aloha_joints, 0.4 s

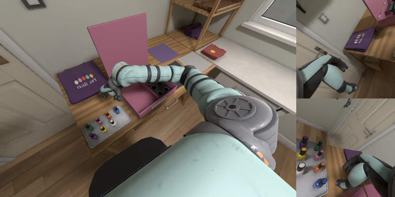R joints 56 44 -52 119 74 -83 55, 438 -39 147, 0 1 -100, 68 73 0, 33, tips 12 17 105, 18 63 105, 3 62 105. L joints 14 92 -3 121 99 -68 42, 438 362 243, 0 0 -100, -97 26 0, 46, tips 13 -9 105, 17 -69 106, 4 -68 106. Torso joints 258. Base. Head -32 52. Camera 112 -38 590, 43 -32 -84, -52 -85 6
[0.239, 1.614, -0.047, 2.115, 1.724, -1.186, 0.740, 0.58, 0.013, -0.009, 0.105, 0.017, -0.069, 0.106, 0.004, -0.068, 0.106, 0.977, 0.763, -0.913, 2.075, 1.283, -1.450, 0.961, 0.41, 0.012, 0.017, 0.105, 0.018, 0.063, 0.105, 0.003, 0.062, 0.105, 0.258, 0.000, 0.000, 0.000, -0.555, 0.910]

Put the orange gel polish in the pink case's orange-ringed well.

[0.241, 1.614, -0.049, 2.117, 1.723, -1.187, 0.742, 0.57, 0.012, -0.010, 0.105, 0.017, -0.068, 0.106, 0.004, -0.069, 0.105, 0.965, 0.597, -1.025, 2.046, 1.124, -1.491, 1.074, 0.41, 0.012, 0.016, 0.105, 0.018, 0.063, 0.105, 0.003, 0.063, 0.105, 0.258, 0.000, 0.000, 0.000, -0.555, 0.910]
